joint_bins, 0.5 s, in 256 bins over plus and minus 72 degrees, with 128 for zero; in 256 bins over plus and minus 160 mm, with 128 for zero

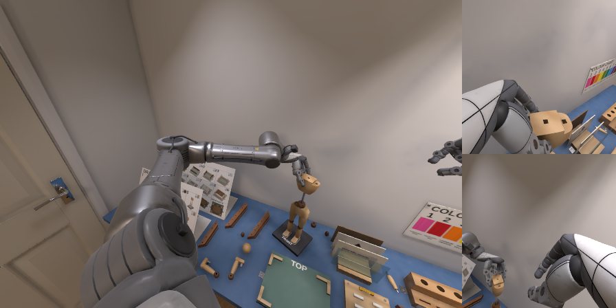R joints 77 38 -42 91 93 -54 24, 701 65 599, -16 57 -81, 66 67 34, 7, tips 16 34 135, 17 67 135, 7 47 80, -11 44 71. L joints 37 77 -40 110 68 -41 67, 681 353 373, 9 -57 -82, -98 -19 2, 22, tips 14 -23 134, 17 -74 136, 7 -49 68, -11 -46 60. Torso joints 860. Base. Head 55 30. Camera 109 76 823, 49 71 -50, 82 -57 0

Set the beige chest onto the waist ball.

128 128 128 128 128 128 128 16 128 128 128 128 128 128 128 128 128 128 128 128 119 122 128 128 109 130 141 16 128 128 128 128 128 128 128 128 128 128 128 128 128 128 128 128 128 128
